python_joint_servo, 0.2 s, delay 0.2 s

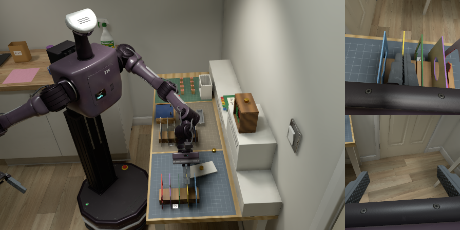R joints 117 138 -82 100 -74 29 -145, 289 -619 1079, 87 15 -46, 30 -92 25, 110. L joints 58 5 -49 60 -50 -25 -130, 673 -120 908, 43 -61 -67, -82 -58 0, 1. Torso joints 689. Base. Camera 1110 -780 1879, -47 63 -61, 82 56 -5
right.servo_j([2.044, 2.405, -1.427, 1.748, -1.295, 0.511, -2.533])
right.gripper.move(0.110)
left.servo_j([1.014, 0.092, -0.852, 1.041, -0.879, -0.440, -2.271])
left.gripper.move(0.001)
torso.move(0.689)
base.move(0.000, 0.000, 0.000)

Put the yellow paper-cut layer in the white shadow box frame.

left.servo_j([1.117, 0.088, -0.797, 1.088, -1.028, -0.483, -2.140])
left.gripper.move(0.000)
